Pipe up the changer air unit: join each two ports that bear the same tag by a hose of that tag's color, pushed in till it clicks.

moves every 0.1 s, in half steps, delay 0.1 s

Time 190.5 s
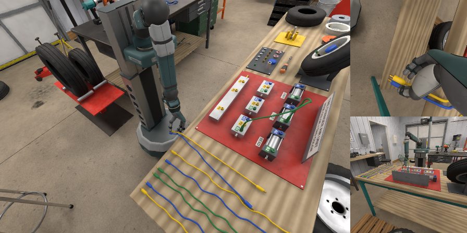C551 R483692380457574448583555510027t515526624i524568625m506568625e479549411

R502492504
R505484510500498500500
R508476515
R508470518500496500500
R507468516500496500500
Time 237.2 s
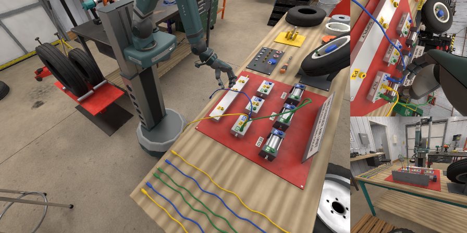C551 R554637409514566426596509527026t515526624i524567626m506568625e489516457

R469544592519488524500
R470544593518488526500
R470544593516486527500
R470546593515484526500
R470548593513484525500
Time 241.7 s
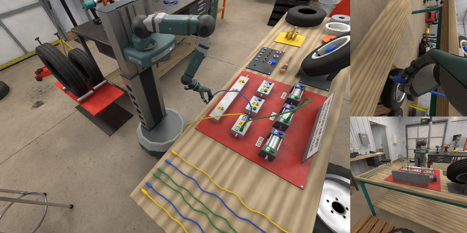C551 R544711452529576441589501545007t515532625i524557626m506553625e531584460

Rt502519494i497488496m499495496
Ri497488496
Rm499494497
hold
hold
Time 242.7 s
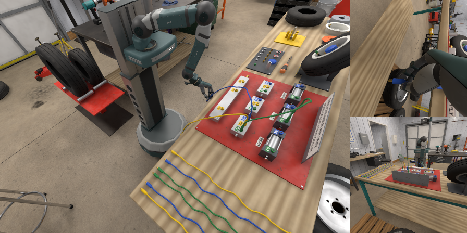C551 R544698452523579443589507545002t512535624i526553626m507553625e530571461

R501384498506500521500
R500384500506500521500
R501384498506500521500
R505384494504500517500
R509386489502502513500
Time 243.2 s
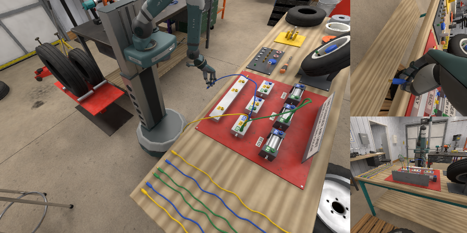C551 R544668452508584447586521546002t512535624i526553626m507553625e511531466

R517388483502502504500
R525392477498504496500
R533396470496504489500
R537400466494506482500
R541404461492506475500
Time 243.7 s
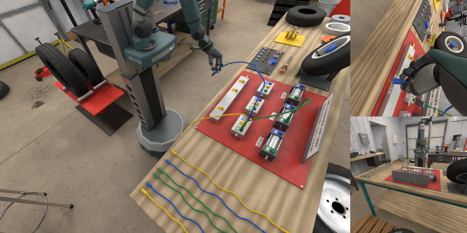C551 R550640447508584446588519543002t512535624i526553626m507553625e485511471

R545408457489506472500
R550412454489506472500
R554416452491506474500
R560422449491506477500
R565430442491506479500
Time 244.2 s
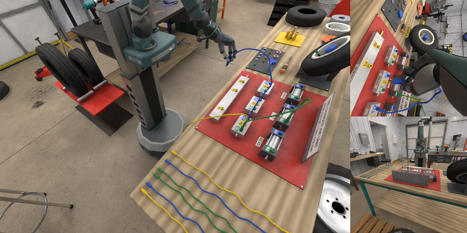C551 R564616436524575439593501537002t512536624i526553626m507553625e473506473

R570438439492506482500
R573446436495506485500
R577454434495506488500
R580460434496506489500
R584466433495506490500
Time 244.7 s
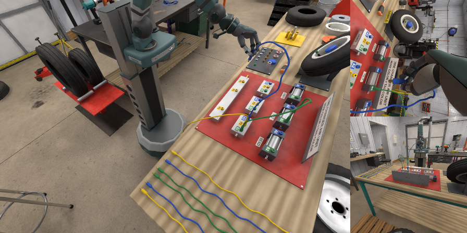C551 R583601419530568433594490532002t512536624i526553626m507553625e478508469

R584474432495504490500
R587488435497504492500
R590502438498504493500
R593522443497502495500
R593542450497500495500
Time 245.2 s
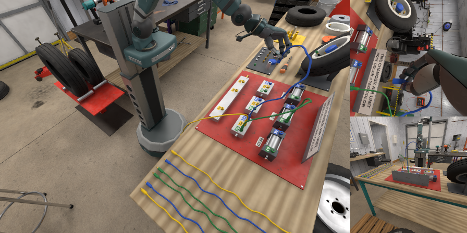C551 R606597402531565430595485528002t512536624i526553626m507553624e493517461

R586560461
R581572470
R577580474498498499500
R572586477
R558586484
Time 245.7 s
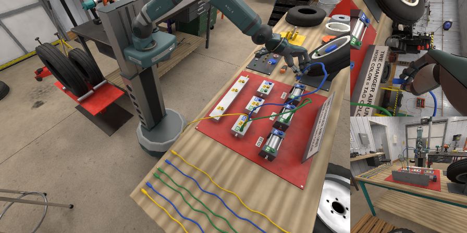C551 R628613392532563430594484529002t512536624i526553626m507553624e512538452

R545582491
R531576498498498499500
R521572500
R516570500
R513568500
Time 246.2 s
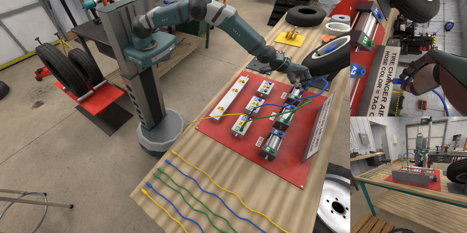C551 R638634389533563430594484530002t512536624i526553626m507552624e522560448

R509564502
R507556501
R506542502
R504528501
R502514501
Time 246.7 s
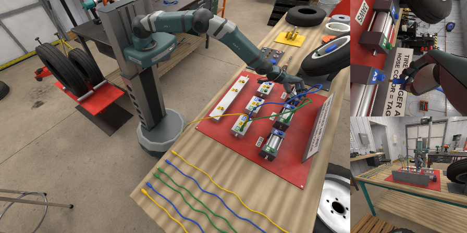C551 R640648389534563430594483530002t512536624i526553626m507552624e525573447

R500504500500500500500
hold
hold
hold
R499502502504502493500
R497504503509506487500
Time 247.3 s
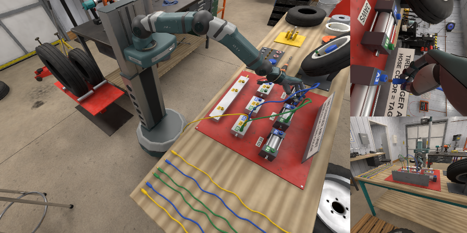C551 R640649389533563430594483530002t512536624i526553626m507552624e525575447

R497504503508506488500
R499502502504502493500
R500504500
R500506500501500498500
R498508499
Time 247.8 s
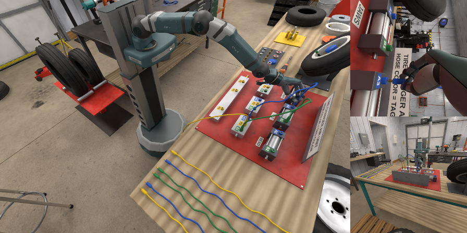C551 R640650390536563432593475526002t512536624i526553626m507552624e525575446

R498510499
R500508500
hold
hold
Rt506518494i495489496m499494497
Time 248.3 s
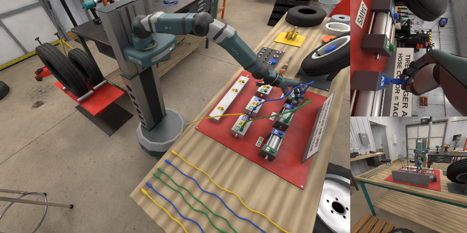C551 R640652390536564432593474526001t511537624i526553626m507552624e526577446

Rt505515495i496490497m499495498
hold
Rt505516495
hold
hold
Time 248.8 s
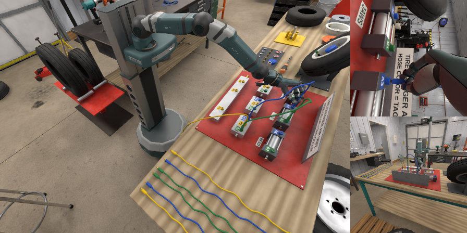C551 R640652390536564432593474526001t511537624i526553627m506552625e525577446

hold
Rt506517494i496489496m499494497
hold
Rt506518494m500493497
Ri496488496
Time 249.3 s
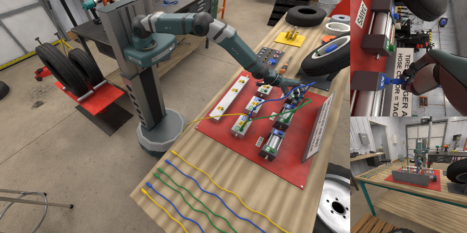C551 R640652390536564432593474526001t511537624i526553627m506552625e525577446

hold
Rt505519494
hold
hold
Rt505520493i495487495m499492496
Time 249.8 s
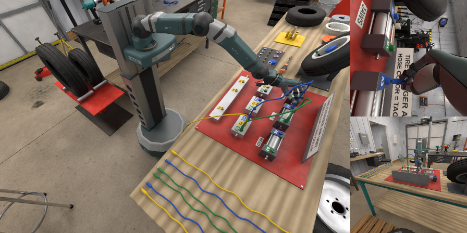C551 R640652390536564432593474526001t511537624i526553626m507552625e525577446

R498502499t506522492i495486495m498491496
R498506499t506525490i494485494m498490495
R500510500
R500516500t507526490i495485494m500490495
R498522499i497484493m500490494
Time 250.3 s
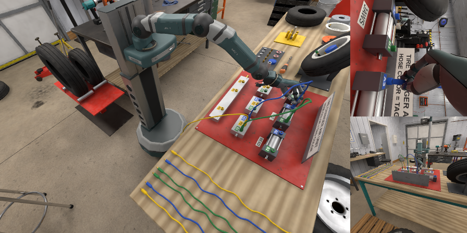C551 R640653390537564432593474526000t510537624i523553626m505551625e526578446

R498528499t508529488i496482493m499489494
R498534499t508530487m498488493
R498536499
R500536497i492487494
hold
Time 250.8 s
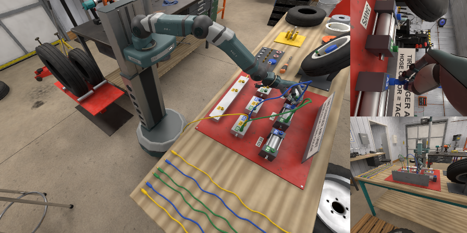C551 R640655390537563432593473526000t506539623i527548625m502550624e526580446

hold
hold
R503518497t512527490m503489495
R503506497t511525490i493489495m504490495
R503498497t511524491
R501496496
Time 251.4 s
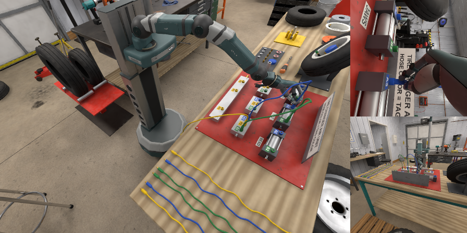C551 R639654390537563432593474526000t508539624i526550626m505551625e526579446

R500502497t508523491m498490495
R500504497
hold
hold
hold
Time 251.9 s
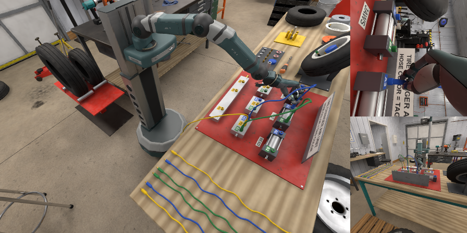C551 R640654390536564432593474526000t509538624i524552626m506550625e526578446

hold
hold
hold
hold
Rt508518493i497489495m500495496
Rt507505498i500502500m500504499
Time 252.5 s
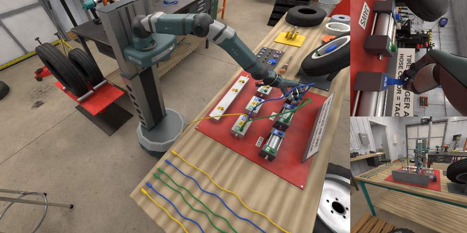C551 R640654390536564432593474526000t509538624i524552626m506550625e526578446

Rt507493500i501512501m500513501
Rt506490501i499513500m501515501
Rt505488501i499513499m500513500
Rt503492500i498506498m500506500
R500500500500500500500t501498500i499501499m499501500
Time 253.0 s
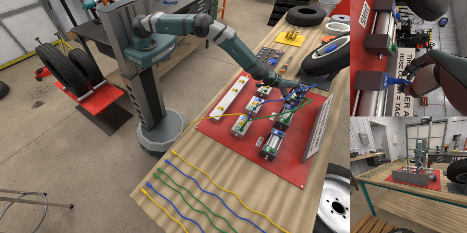C551 R640654390536564432593474526022t515528625i525566626m507566625e526578446

Rt500501500m500499500
hold
Rt499499500i500502500m500502500
R495492506t499498500
R489482516500498500500
R481464528
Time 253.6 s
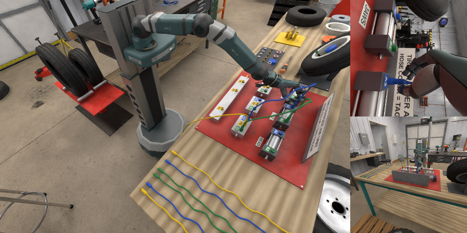C551 R639653390536564432593474526025t515527625i524567625m506567625e526577446

R471448533500498500500
R461426530
R451412524
R446404520
R446402517
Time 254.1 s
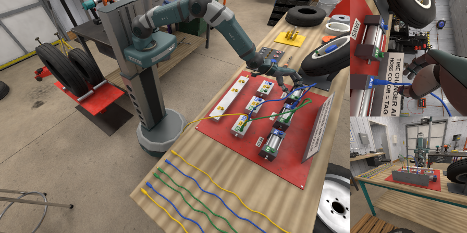C551 R631638398538563432593474527027t515526625i524568625m506568625e521555450

R447402515
R447402515
R446402514
R443404514500502503500
R434410512500502506500
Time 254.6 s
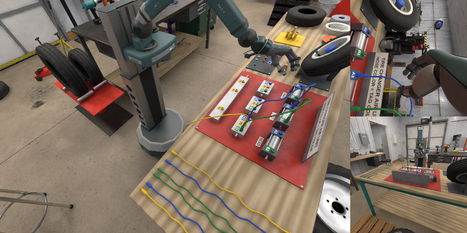C551 R617612402538563432593474527027t515526625i524568625m506568625e507530456

R426418510501502508500
R413432507500502513500
R402450503500502518500
R396472498500504521500
R392490494500504524500
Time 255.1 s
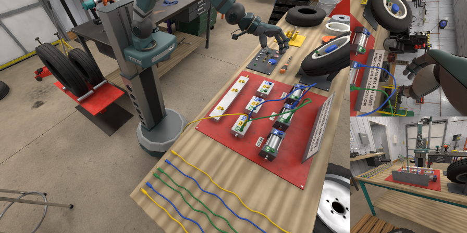C551 R596593406531566431595482526027t515526625i524568625m506568625e486513463

R390508493501504527500
R392522491502504528500
R396538490502504525500
R403548491503504524500
R431538494503502518500
